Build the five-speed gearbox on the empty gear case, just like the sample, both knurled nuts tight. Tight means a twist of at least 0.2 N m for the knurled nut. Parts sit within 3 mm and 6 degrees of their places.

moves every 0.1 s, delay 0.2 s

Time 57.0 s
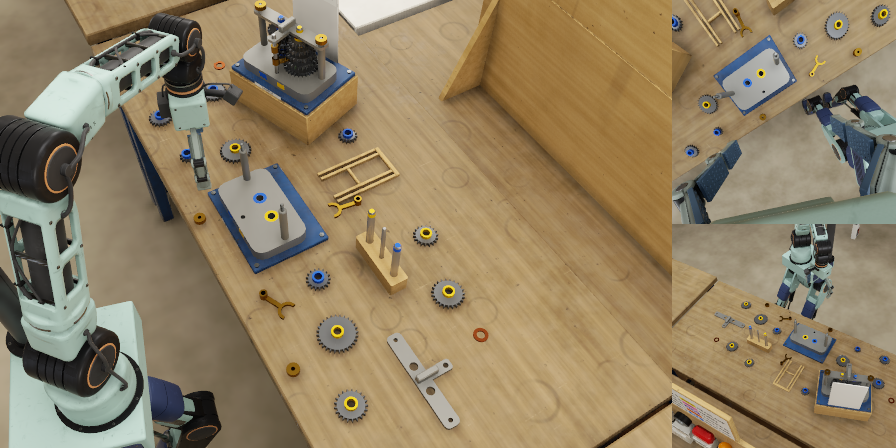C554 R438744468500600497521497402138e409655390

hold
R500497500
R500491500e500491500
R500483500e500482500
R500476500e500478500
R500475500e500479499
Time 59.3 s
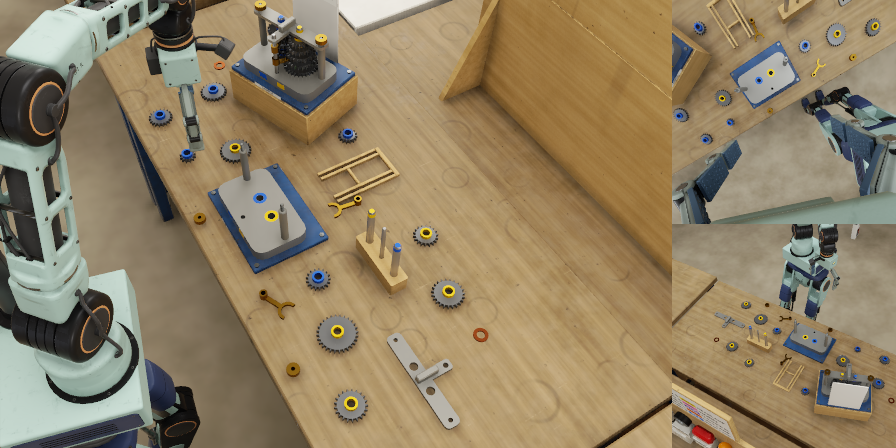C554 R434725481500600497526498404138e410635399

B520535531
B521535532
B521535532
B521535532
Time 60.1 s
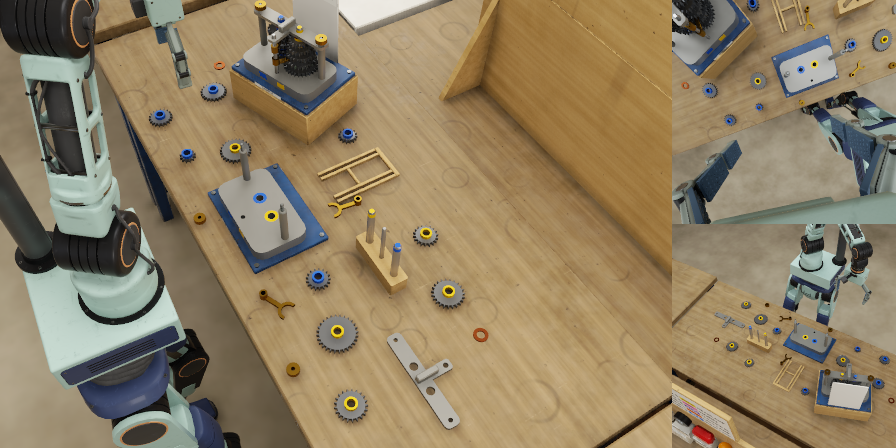C554 R420725519500600497543497410138e410635434

B509515513
B505509508
hold
hold
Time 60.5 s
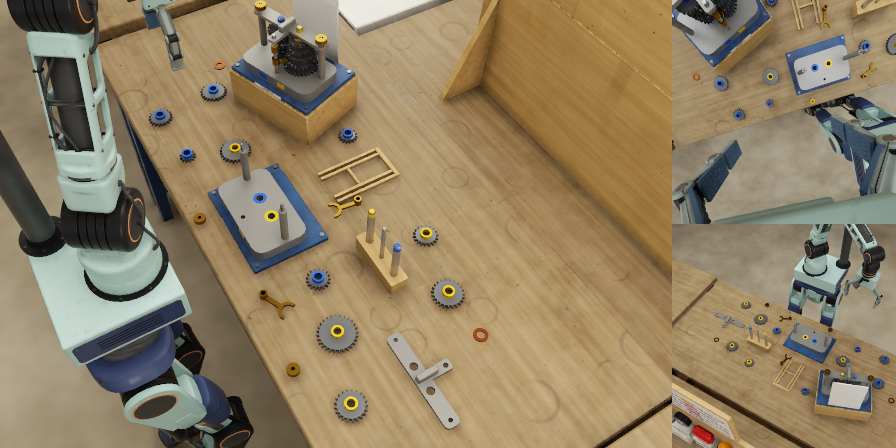C554 R416725526501600497547497412138e410635443

hold
hold
hold
hold
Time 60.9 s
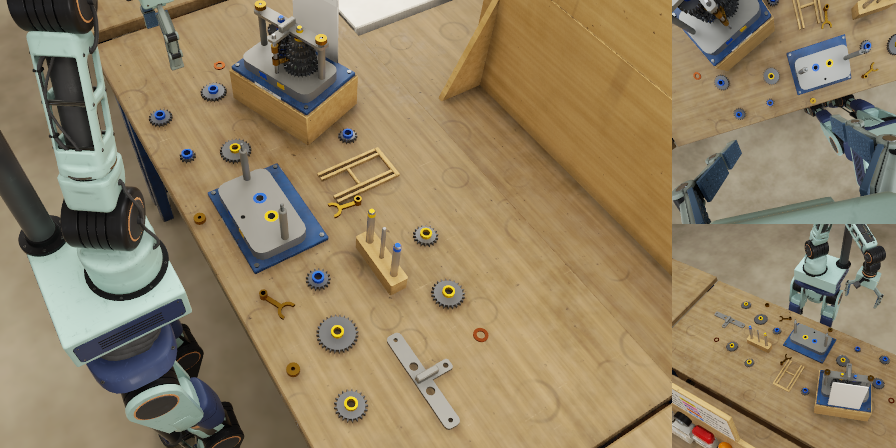C554 R416725526500600497547497412138e409635443

R511505494502500500460
R523511487503500500460
R534516481502500501460
R540519478501499501460
R543520477500499500460
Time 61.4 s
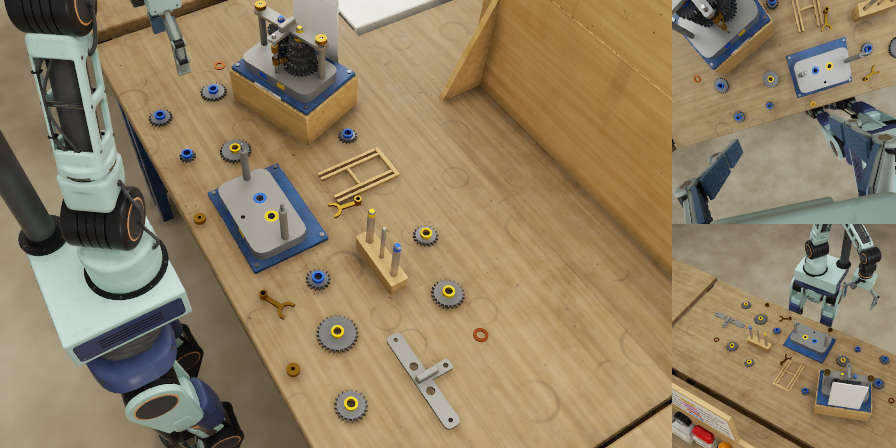C554 R425729521500600500547500412117e411634438

R544520476500500499460
R544520476500500499460
R544520476500500500460
R544521476
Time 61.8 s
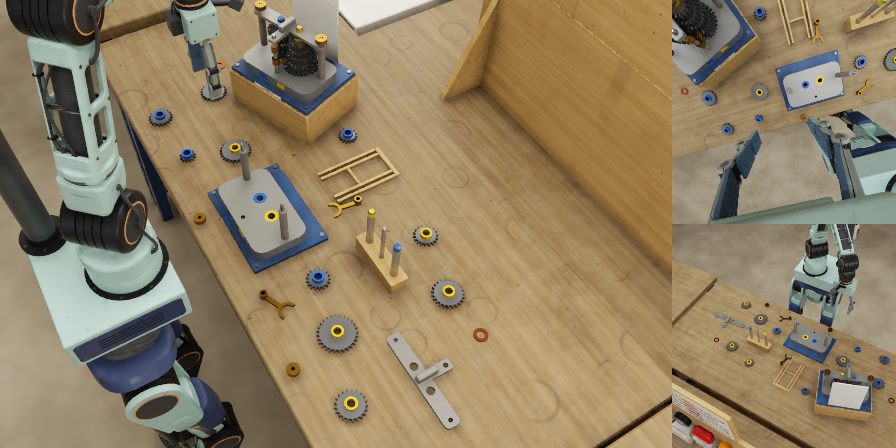C554 R444738511500600500548500412060e414634436

R544521476
R543521476
R543520476500499499500
R544520476
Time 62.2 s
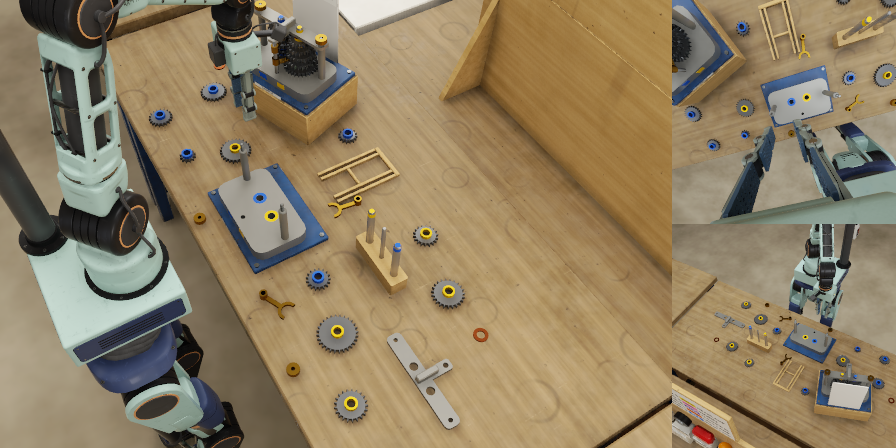C554 R460746502499600500548501412034e419635438

R543520477
R544521476
R543520477
R544520476500499499500
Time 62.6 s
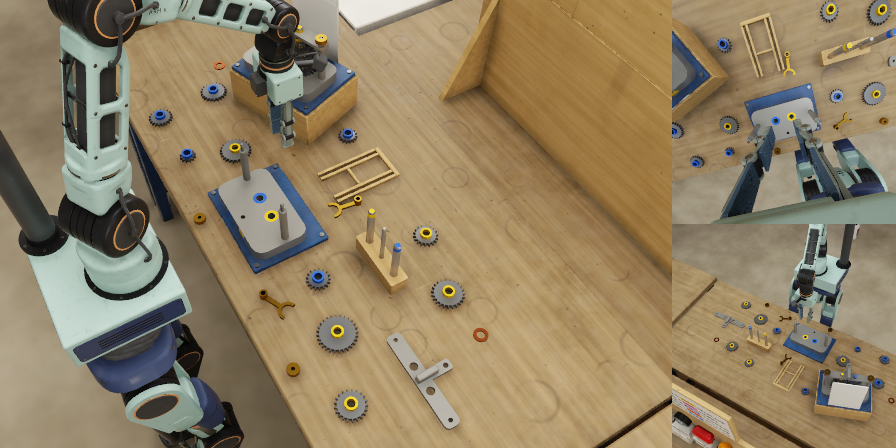C554 R482756490499600500548500412034e427638442

R543520477
R543520477
R544521476
R544521476
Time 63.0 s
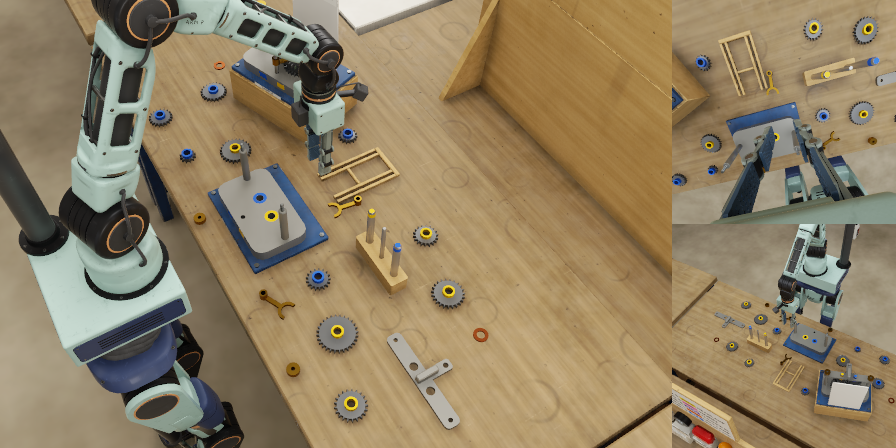C554 R499764481500600500549500413034e439643447

R542520477
R534516481e524516504
R524511486500499500500
R512505493
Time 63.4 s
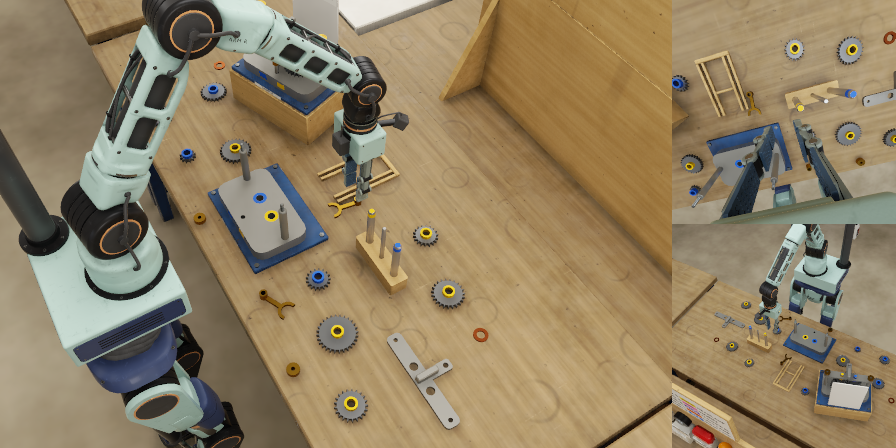C554 R517773471500600500549500413034e452650449

R504502498500500499500
hold
hold
R500507498
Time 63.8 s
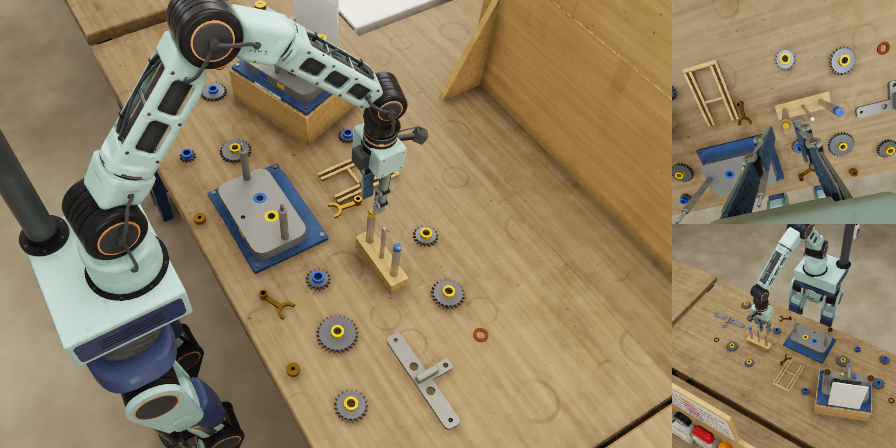C554 R522775468500600500550500413034e455652449

R500516497
R500519498
R499518499
R499516499
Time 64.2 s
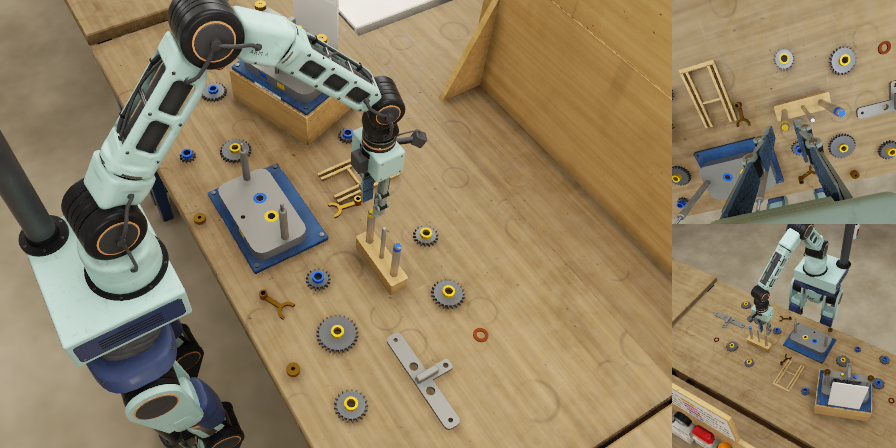C554 R522779468500600500550500413034e457654450

R500515500
R500510500
R500505500
hold
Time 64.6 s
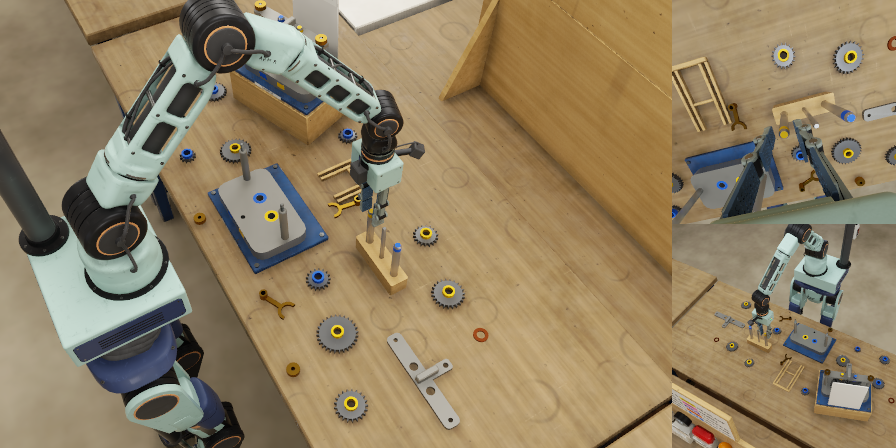C554 R522786467500600500550500413034e460657451

hold
R500500500500500500466
hold
hold
